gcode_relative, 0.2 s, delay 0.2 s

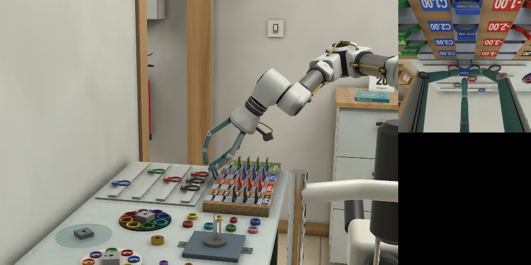R 641 -176 60, 59 3 -81, 35 89 29, 20, tips 0 -20 199, 16 9 199, -9 5 198. Base. Camera 244 1353 542, 26 -93 -24, -96 -27 0

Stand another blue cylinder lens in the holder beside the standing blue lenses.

G91 G1 X-11.6 Y-0.1 Z4.1 A-0.5 B7.3 C0.0 S4.4
